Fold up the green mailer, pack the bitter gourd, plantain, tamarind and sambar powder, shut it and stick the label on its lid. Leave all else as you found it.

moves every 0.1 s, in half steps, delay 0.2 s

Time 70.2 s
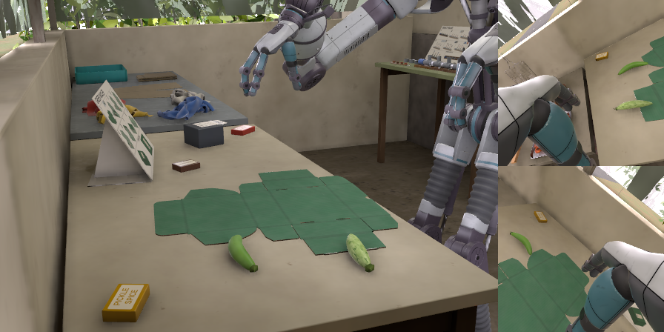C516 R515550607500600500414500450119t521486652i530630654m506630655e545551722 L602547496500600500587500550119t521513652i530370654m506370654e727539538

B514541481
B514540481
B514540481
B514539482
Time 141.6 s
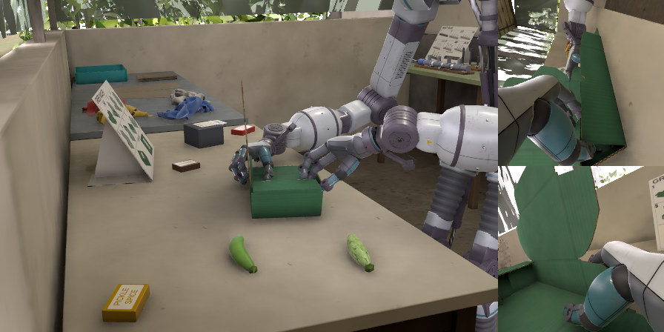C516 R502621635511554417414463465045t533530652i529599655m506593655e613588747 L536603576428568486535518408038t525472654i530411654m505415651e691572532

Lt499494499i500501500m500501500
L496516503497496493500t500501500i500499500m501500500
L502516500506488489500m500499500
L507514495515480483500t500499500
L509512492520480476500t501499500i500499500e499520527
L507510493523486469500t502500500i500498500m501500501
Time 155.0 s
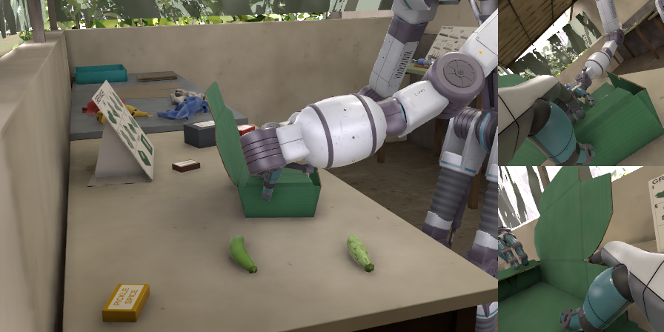C516 R501620635511554417414463465068t534519653i530609655m506607655e612588747 L507602573492587549490549413048t522476653i530407654m505408654e607544551

R510526500t476475496
R513528502t483487500i500496501m500497500 L498508502494500501500t500496500i500502500
R515528501t487492500i500497500 L495514507476502505500t500494499i500503499m500502499
R513528502t489492501i500496500m500496500 L496520511467502506500t500494499i500504499
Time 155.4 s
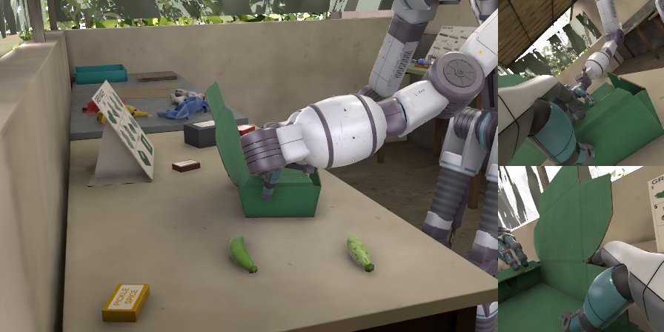C516 R501619634511554416414464465069t532517653i530607655m506606655e611588747 L508603573492586550490549413048t521476653i530407655m505408654e607544552

R510526500t488491501 L496524511468500512500
R508524498t488491501i500499500m500499500 L497532507474496515500
Rt489496500i500494500m500498499 L499540504477494519500e552532472
Rt489498500i500491500m500498499 L498544500477494521500e552532474
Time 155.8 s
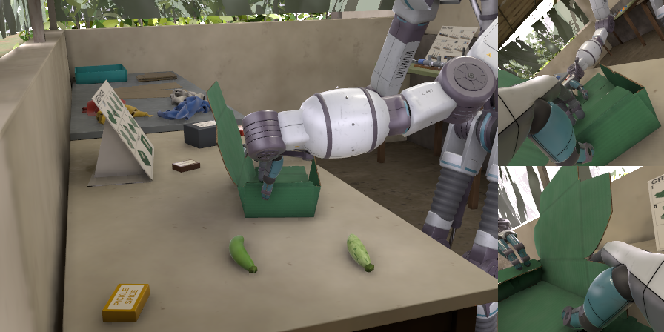C516 R502620635511554417414463465058t533525653i530606655m506603655e613588747 L507603573487593534487533406046t522474653i530406654m505410653e613547548

Rt488493501i500492500m500499500 L498550498480494522500e553536480
Rt488491501i500493500 L493554497482496522500i500508501
Rt488489501i500494500m500501500
Rt488487501i500494500m500501500
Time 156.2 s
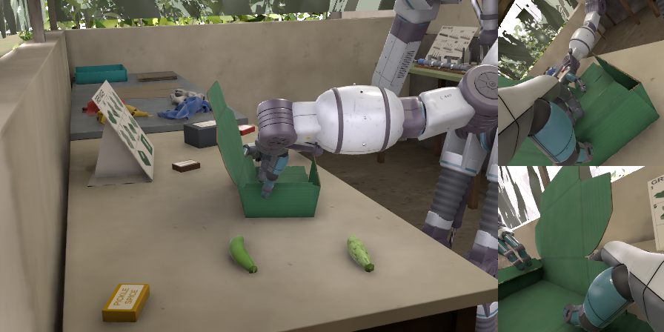C516 R503621636510554417414463465055t534529652i530608655m506601654e613588747 L507603574474593525487522403047t522473653i529402653m505409653e622551542

Rt488486501i500494500m500502500
Ri501495500 L489550498486496501500
Rt488486501
Rt488485501
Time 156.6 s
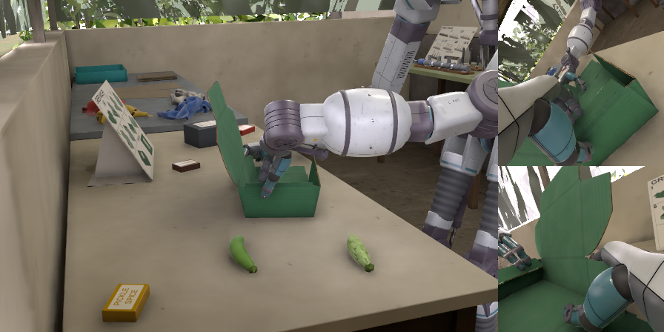C516 R503621636510554417414463465056t534529652i529609654m506602654e613588747 L507603573469592525485521403048t522472653i528399654m505408653e625553541

L492542500489498496500
L496524503498502488500
L497512505508506480500m501503501
L496506499520510476500
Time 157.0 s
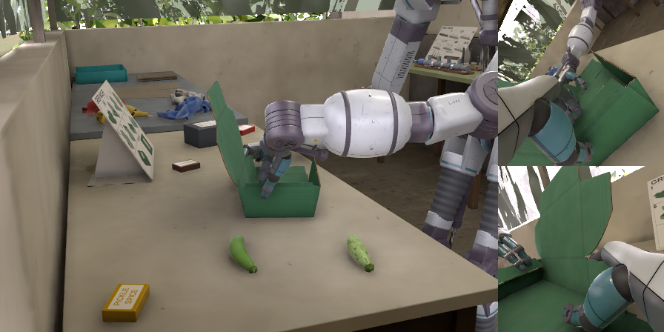C516 R503621636510554417414463465057t534529652i530609654m506603655e614588747 L507604574468591526486522404049t522473653i528398655m505408653e625554542

Ri500497500 L493504493524510477500
L492504491519506482500i501505499
L494506491512504488500t501497500i500501500
L498510490t500501500i500498500
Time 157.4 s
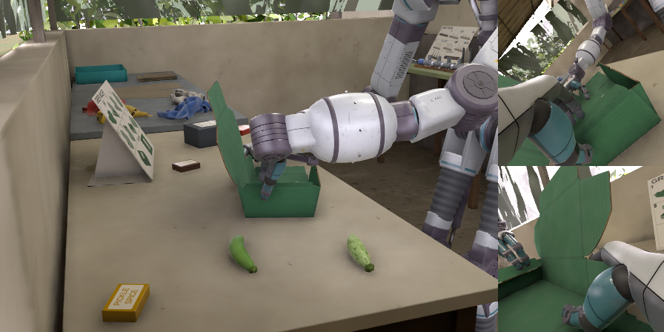C516 R502621635511554417414463465057t535527652i530607654m506603654e613588747 L507603573483590540485538409045t520475653i529407655m506411654e615548547

L500512490t499501500i499499500m500501500
L500514492491500498500
L499514494487498498500t501499500i500502499m500500501
L500512498486498501500t501495500i501505500m500502500
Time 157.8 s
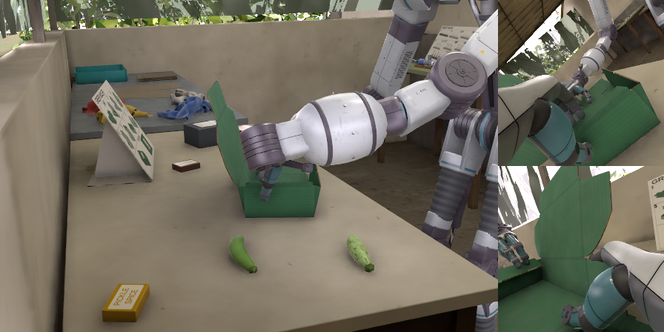C516 R502621635511554417414463465058t535526652i530606654m506603654e613588747 L507603571489588545485544411045t521474653i529406655m506410654e608544550

L500512500490498500500
L500512500494498499500
Lt500504501i500503500m500501500
hold
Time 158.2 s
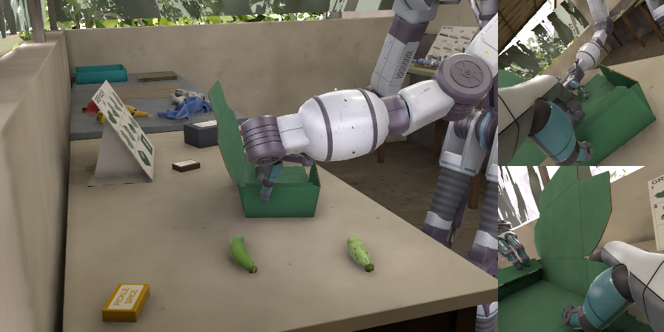C516 R502621635511554417414463465058t534526652i530606654m506603655e613588747 L507604571488592538486536408042t521470653i529407655m506409655e611544548

Li500504500m500501500
L498514502500502498500t500499500i501503500m500501500
L498512509499506494500t501492498i500506499m500502499
L503512514498506490500t501492499i500505499
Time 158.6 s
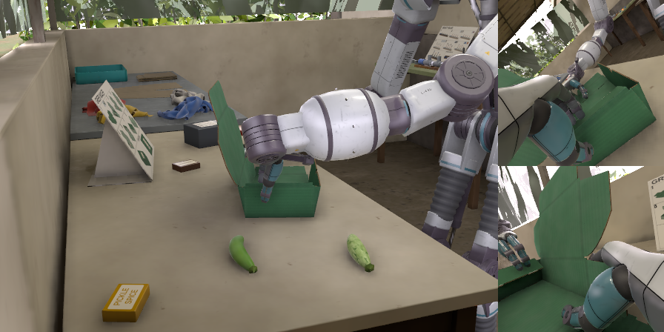C516 R502621635511554417414463465058t535526652i530606654m506603654e613588747 L507604571488592537487536408045t521474654i529407655m506408655e611545548

L516512509497496493500
L531512504497488496500m500501500
L547512501500482500500e595560451
Rt486489502i500496500m500498500 L553508502500478500500i501502500
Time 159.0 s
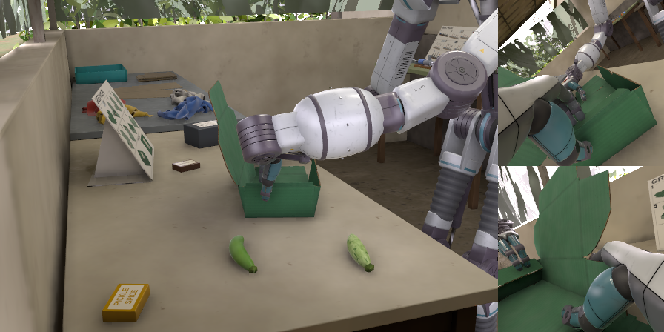C516 R502621635511554417414463465058t535526652i530606654m506603655e613588747 L508604572492593537487536408040t521471653i529410654m506410654e610544549

L558510505500476500500
Rt490486502m500499500 L556508508502476500500
Rt487484501 L555508510502476500500t503495499
Rt485483501 L549508513502478500500
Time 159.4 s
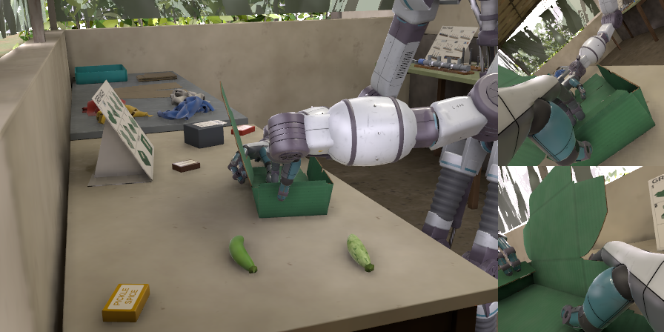C516 R503621635511554417414463465056t535525652i530602654m506602655e613588747 L518604573487593534501535406040t520470653i529410654m506410654e630556539

Rt482481500 L543508512502482500500
Rt479481500 L532508510502486500500
Rt477480499 L518506507
Rt475480499
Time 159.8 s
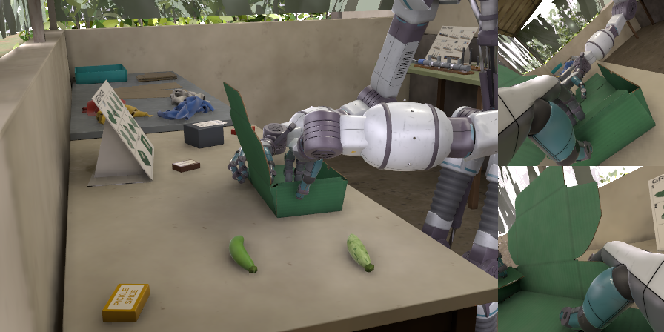C516 R503621635511554417414464465059t536522653i530602654m506602655e613588747 L527604575482593532516535408040t521470653i530410654m506410654e648563535

Rt473479498
Rt471479497 Li500504500m500502500
R506526499t480491499 L498504502504502497500t501497500i500502500m500501500
R508528500t486500500i500497500m500499500 L498500500511506494500t500499500i500501500m500501500
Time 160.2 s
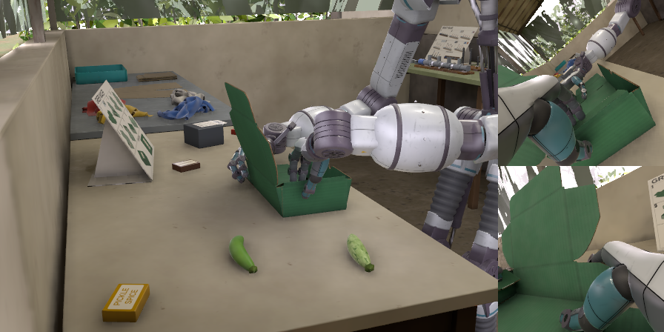C516 R502620635511554416414464465062t534519653i530602654m506602655e613588747 L530604575480593532519535408040t521470653i530409654m506410654e652565534

Rt488507500i500493500m500497499 L496496499521510492500t500501500i500499500m500499500
R506526499t489512499i500488499m500494499 L495492495530514488500m500498500
R504522499t489517497i500485498m500492498 L499490496530512488500t501500500i500498500m500498500
R504522499t488512498i500490499m500495499 L506494501517504493500t501499500m500498500
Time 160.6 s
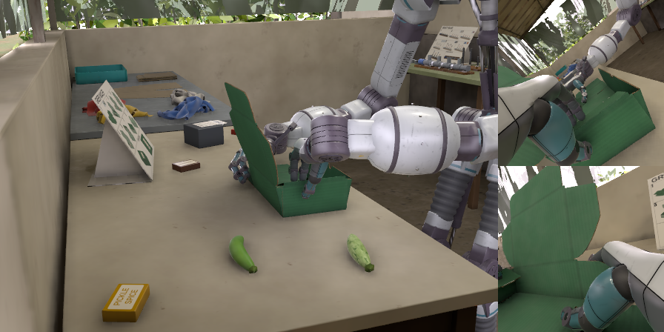C516 R503621636512554417413464465055t535524652i530599654m506601654e613588748 L530604575484591539516542411041t520472653i529409655m506411654e649564536

Rt488508499i500489499m500493500 L518500507505496495500t501500500i500498500m500498500
Rt489497502i500493500 L531502510500492498500m500497500
Rt489493503i500496500 L537502511500490498500i500500499e557514487
R504514499t489491503 L541504513500488500500i500501500e566514485
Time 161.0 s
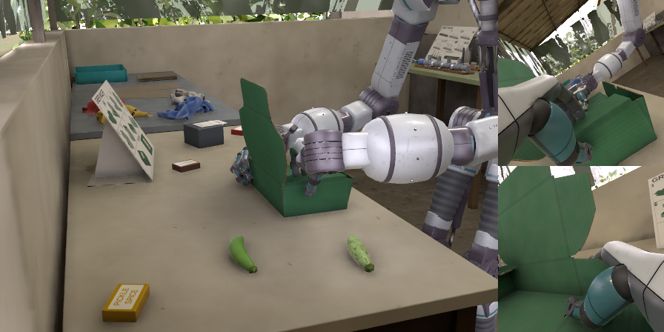C516 R504622636511554417414463465030t533541649i530591654m506593653e615588747 L532602576491585551516552416046t520474653i529407655m506407654e646565537

Rt489489503i500498500m500499501 L541504513500488500500t501500499i500501500m500499500
Rt489488503i500499500 L541506513500490500500i500499500
Rt489487502 L537504511500490498500
Rm500501500 L531502510500492500500m500501499
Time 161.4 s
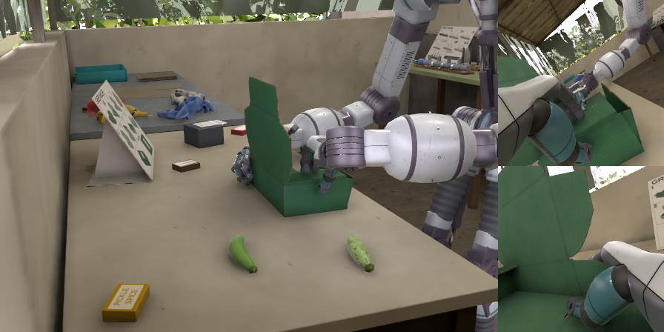C516 R504622636510554417414462465028t532541650i530589654m506589654e615588747 L540602578487586550523551417048t521474653i529407655m506405654e659568535

Rt489486503i500499500 L522504506496494499500t500502500i500502500m501500500
Ri500500501 L509512506487496494500t501496500i500503500m500501500
L499514504482498491500m500502500
L496512503487500494500m500502500
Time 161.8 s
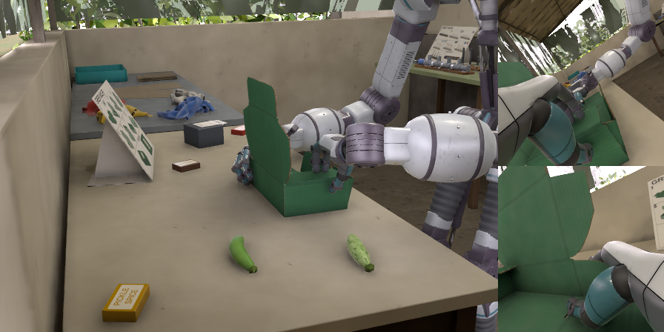C516 R504622636510554417414462465028t532541650i530590654m506590654e615589746 L546602580484587547528550418049t521475652i529407654m506404654e669570533

Ri500499499
Lt500498500
hold
Rt489485503i500499500 L500510500497498496500t500499500
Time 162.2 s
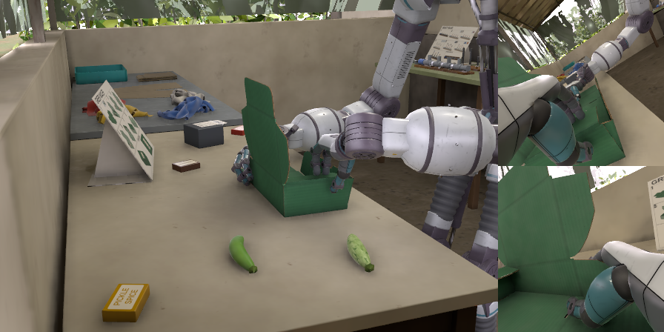C516 R504622636510554417414462465029t532541650i530591655m506590654e615588746 L546603580486591540530542414046t522472653i529407654m506404654e669568532

L503510504493490495500t500501500i500501500
L505510507491484496500t500506500i500498500m500501500
L507510507489482496500t500508500i500496500
L509512506489480494500t500507501m500501501
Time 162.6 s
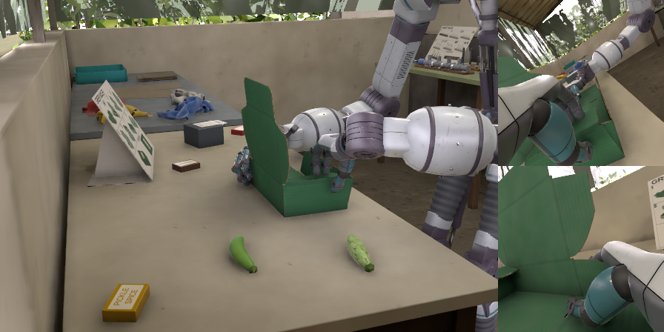C516 R504622636510554417414463465029t532541650i530592655m506590654e615588747 L547603580486591538533541415046t522472653i529408654m506403654e670568531

L509512506491476494500t500507500i501494500m500500501
L511512506493472493500t500504500i500497500
L511514506493470493500t500505500i500496500m501498501
L509514506493470493500t500502500m501501501
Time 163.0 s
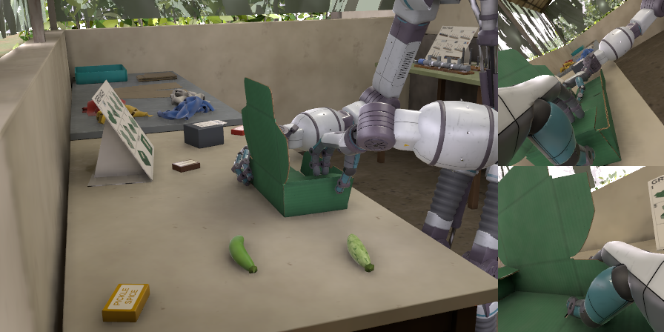C516 R504622636510554417414462465029t532541650i530592655m506590654e615588747 L548603581483594531546535418058t521480653i530403654m505401654e677568530

L509512506495472493500t500505500i500495500m501499501
L509512506495474493500t500503500i500498500m500502501
L509512506495474493500t500506500i500495500m500499500
L509512506495476493500t500502500i500498500m500502500
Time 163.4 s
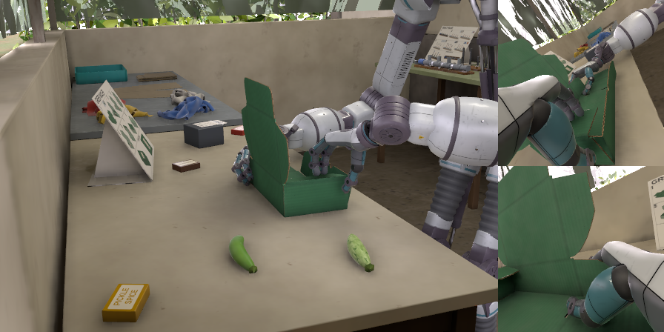C516 R504622636510554417414462465029t532541650i530592655m506590654e615588747 L550603582479595524563532429067t521484653i530399654m506395655e685569530

L509512504495476493500t500505500i500495500m500499500
L509512504495476493500t500502500i500498500m500503500
L509512506495476493500t500505500i500495500m500501500
L508512509497476493500t500502500i500498500m500504501
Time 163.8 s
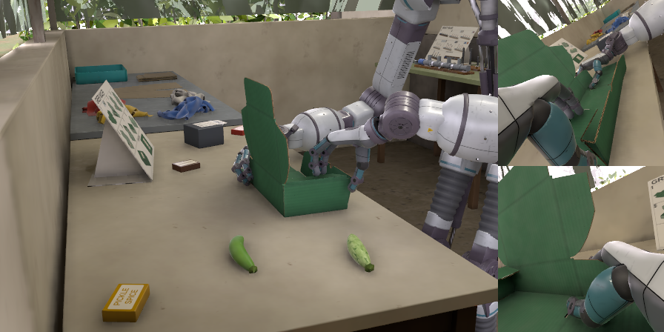C516 R504622636510554417414462465029t532541650i530592655m506590654e615588747 L552603584477596517575529440076t521489653i530395654m506390654e691570531

L506512509497474493500t500505500i500495500m500502501
L506512511498470492500t500503500i500498500m500505501
L503512516499468494500t500503500i500497500
L499512515499470496500t500499500i500502500m499504500
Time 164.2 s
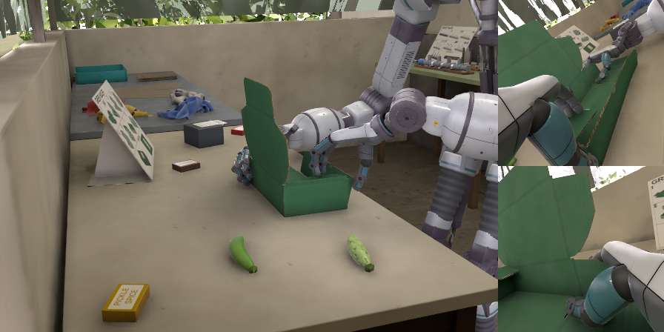C516 R504622636510554417414462465029t532541650i530592655m506590654e615588747 L554603585477597512585526453084t521493653i530391654m507386655e695574536

L496512511500476498500m499505500
L495512505500486498500t500495500i500505500m499505500
L492512500500496500500t500496500m499505500
L491510496500502500500t500495500i500505500m499505500
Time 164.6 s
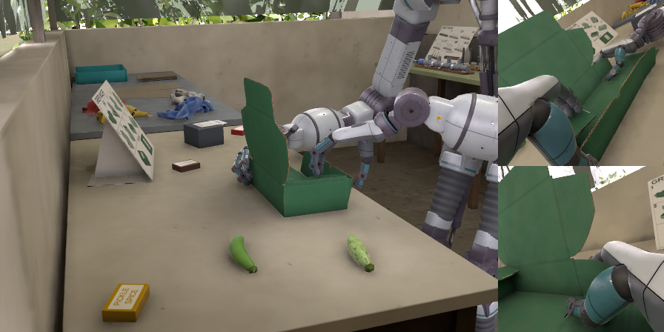C516 R504622636510554417414462465029t532541650i530592655m506590654e615588747 L554603588474596508592527471086t521494653i530390654m507385654e699581546

L493510495502504500500m499505500
L493510493502506500500t500496500i500505500m499505500
L493510493502508502500t500496500m499505501
L493508493502508502500t500501500m500505501
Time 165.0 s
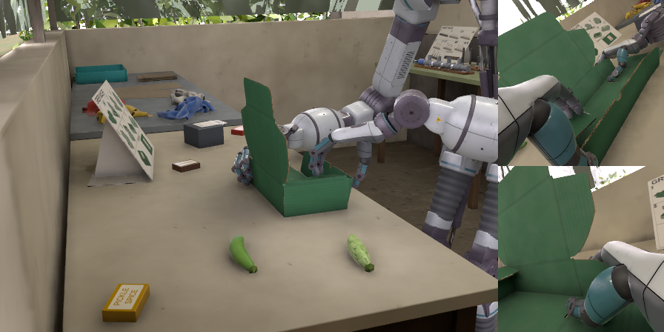C516 R504622636510554417414462465029t532541651i530592655m506590654e615588747 L553603589472596509591529471076t521489653i530395654m506390654e699581547

Lm500505501
Lt499500500m500505500
Lm500505500
Lm500505500
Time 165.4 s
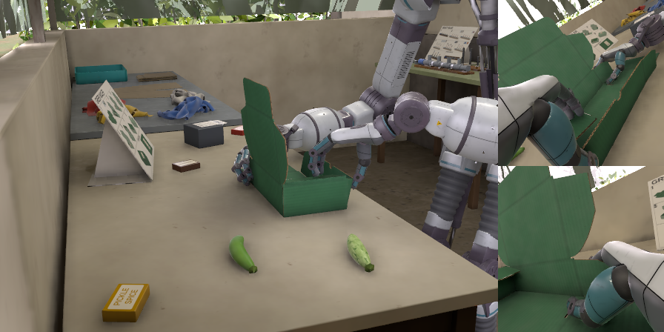C516 R504622636510554417414462465029t532541651i530592655m506590654e615588747 L552603588470595511589532467074t523490653i530399654m506393655e699579544

L499508496500498502500t499493500i500504500m500502500
L503504495504490511500t499486500i500508500m500504500
L505500493508486519500t499484499i500509499m500505499
L503498493508492521500t500490500i500505500m500504500
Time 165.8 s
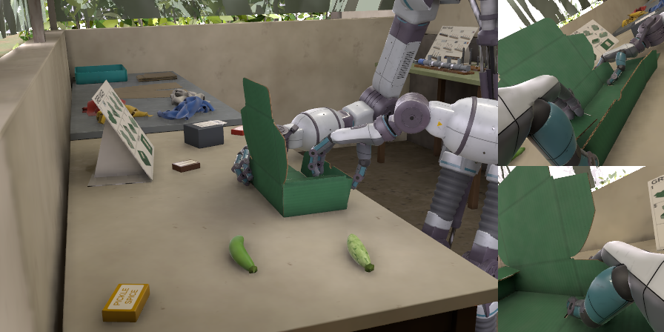C516 R504622636510554417414463465029t533541651i530592655m506590654e615588747 L552603588468594511589534468072t523490653i530401654m506393655e699580544

L499496494506502519500t500494500i500504500m500506500
L495500495505508513500t499498500
L493502493503510506500m500504500
Li500502500m500503500
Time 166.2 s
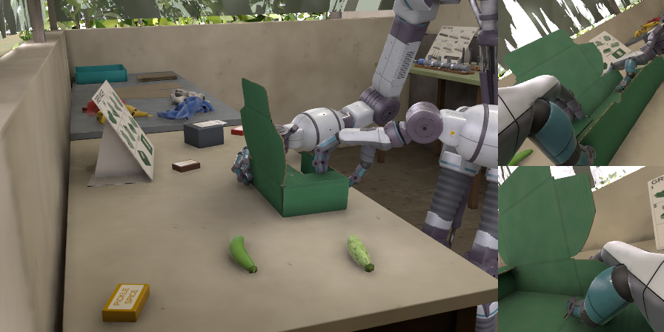C516 R504622636510554417414462465029t533541651i530592655m506590654e615588747 L552602587455588515584547473054t522479653i530408654m506399654e708581547

L496502499500502500500t499499500
Lt499500500
hold
L498504500502506498500i500499500
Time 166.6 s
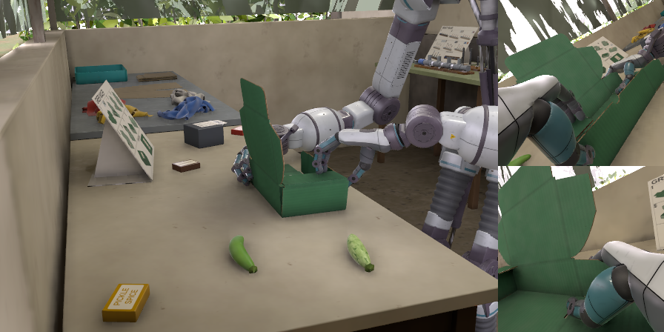C516 R504622636510554417414463465030t533541651i530592655m506590654e615588747 L551602587455587517582549471051t522478653i530410654m506403654e707577542

L496504501504516491500
L496506501503522483500
L492508502494520477500t500501500e442462444
L491510506485512474500
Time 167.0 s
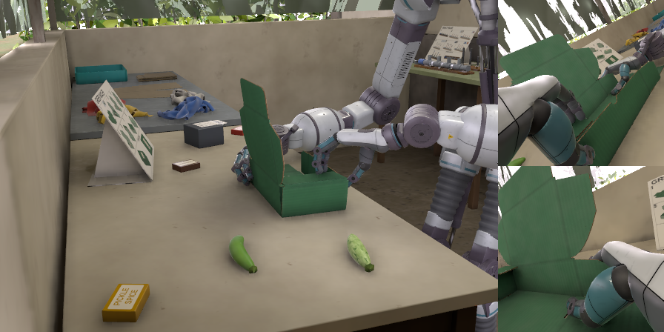C516 R504622636510554417414463465030t533541651i530592655m506590654e615588747 L551602587459589521582546466052t522478653i530409654m506403654e705575538

L489510508478502470500
L489510508476492468500
L486510503478484468500
L487512498479480467500
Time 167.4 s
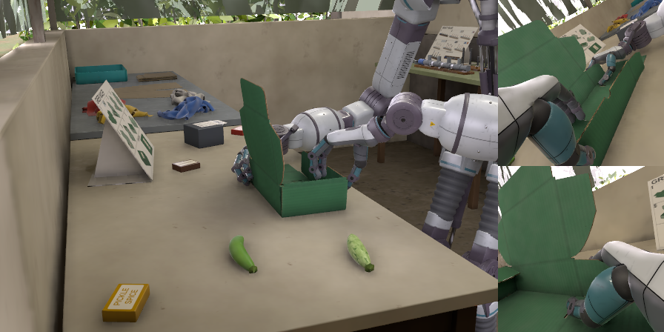C516 R504622636510554417414463465030t533541651i530592655m506590654e615588747 L551604588478597512586526457053t522480653i530409654m506403654e693571531

L489512498480478469500
L491512496483480473500
Lt499504500i500491500m498497501
L498516488494494491500
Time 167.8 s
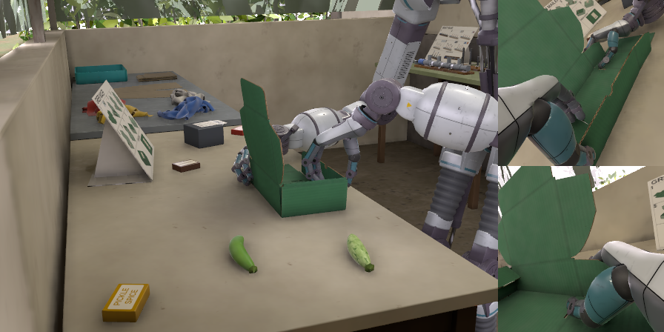C516 R504622636510554416414462465030t533541651i530592655m506590654e615588747 L549605588497600497594502467054t522480653i530409654m508403653e680573536

L500516488
Lt500501500i500498500m498499502
L498512492498498498500i500501500
L502508500491502506500t500499500m497499502
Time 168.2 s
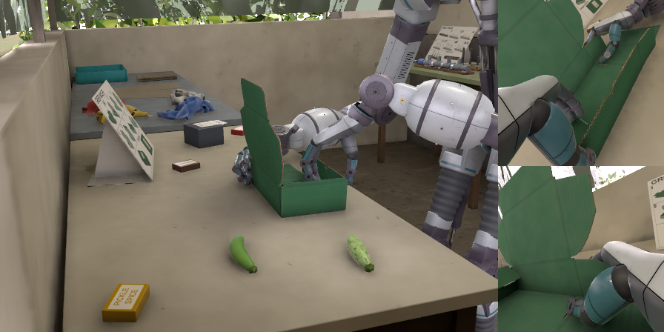C516 R504622636510554416414462465030t533541651i530592655m506591654e615589746 L549605588500600494595498469062t521483653i530400654m508401653e675574537

L507504505486506511500t500502500i500498500m497496502
L506502501489508506500m497495502
L505502495496510501500m498495501
L503502493500510498500t500504500i500497500m499494501
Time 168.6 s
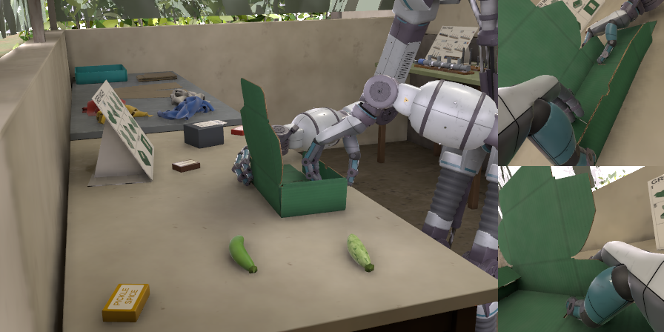C516 R504622636510554417414463465030t533541651i530592655m506590654e615589747 L550605589494599488594501466063t521484653i530400654m505400655e678574537

L505504493500510498500t500502500i500498500m500496500
L504502491500510498500t500505500i500495500m500494500
L504502489500514498500t500502500i500498500m501498500
L504502487502520500500t500505500i500495500m501495500
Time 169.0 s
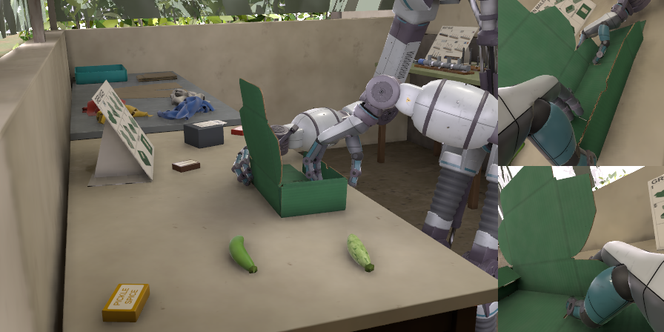C516 R504622636510554417414463465030t533540651i530591655m506590654e615589747 L551605587494599487591500459071t521487653i530397654m504394655e678572534

L501502484504526499500t500502500i500498500m501498500
L499504482506532497500t500505500i500495500m501495499
L496504480506536497500t500503500i500498500m501498499
L492504477507544497500t500503500i500498500m501498499
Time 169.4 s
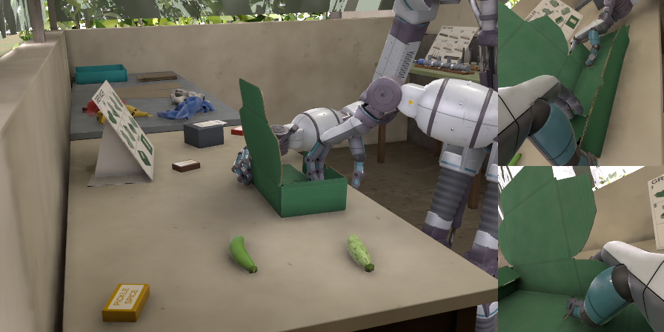C516 R504622636510554417414463465030t533540651i530591655m506590654e615588747 L552605585492599489584501445079t521491653i530393654m505390655e679568529

L488504478510548498500t500498500i500502500m500503500
L484502481512542498500m500505500
L484504489511534496500t500495500i500505500
L484504493509530496500m500505500
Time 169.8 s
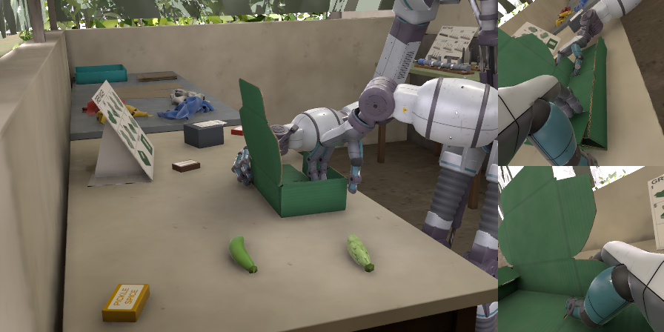C516 R504622636510554417414463465030t533540651i530591655m506590654e615588747 L551605581490599496563503422083t521493653i530391654m506388654e676561522

L485504495507530497500t500496500i500505500m500505500
L485504495508530498500t500496500m500505500
L485504495510530498500t500496500i500505500m500505500
L485504495509530496500t500496500m500500501
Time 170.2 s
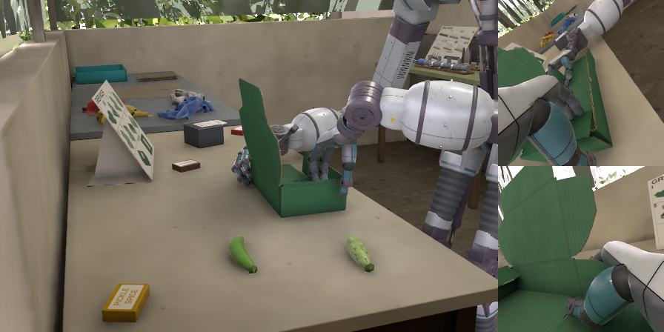C516 R504622636510554417414463465030t533540651i530591655m506590654e615588747 L548605580492600504544507411073t521488653i530397654m506394654e669558521

L485506495509532496500t500496500i500505500m500499500
L483506495511532496500t500496500i500501500m500498500
L485506497511528496500t500501500m500501500
L489502498506516497500t500496500i500504500m500503500
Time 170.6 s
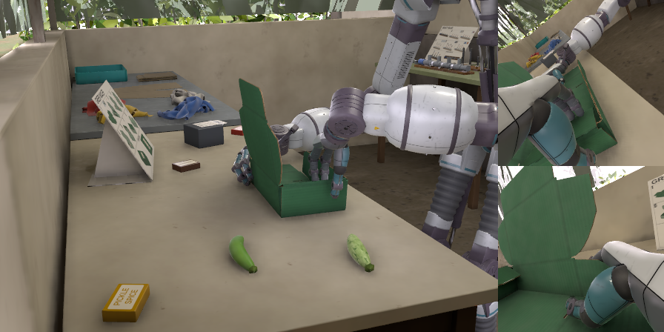C516 R504622636510554417414463465030t533540651i530591655m506590654e615588747 L545606579495599513523514404065t521484653i530400654m506395654e660557523

hold
Lt500495500i500505500m500503500
Lt500496500i500505500m500503500
Rt490486503 L498504500500496500500t500497500i500506500m500503500
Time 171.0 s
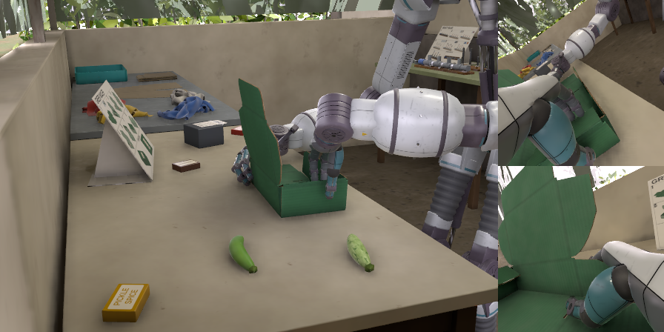C516 R504622636510554417414463465030t533540651i530591655m506590654e615588747 L544606579498598517513518402060t521480653i530401655m506398654e654557526

R504516501t490484503i500501500m499501501 L493506503500486500500t500497500m500503500
Rt490483503i500502500m499503501 L491508508498482500500t500496500i500506500m500503500
Rt490482503m500503500 L494510509492488500500t500495499
Rt488479503m500503500 L496510509484494499500t500495499i500504500m500503500
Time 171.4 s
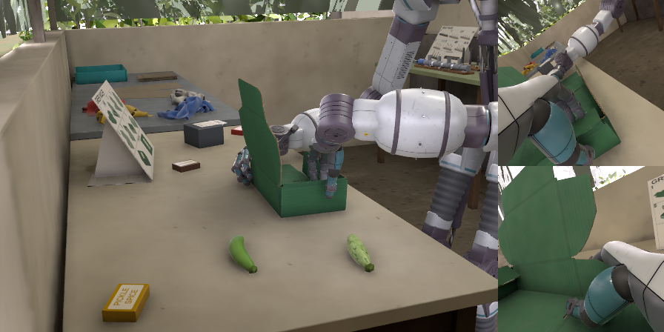C516 R504622636510554417414463465031t533540651i530592655m506591655e615588747 L543606579497598517519517403054t522478653i530405655m506401654e655557526

Rt486476503i500501500 L495510507477498498500t500494499i500504499
Rt484472502 L499512504476500501500t500494499i500505499m500503499
Rt482469502 L498512502476500501500t500494499i500505499m500503499
R506518501t480466502 L500512500473500499500t500494500
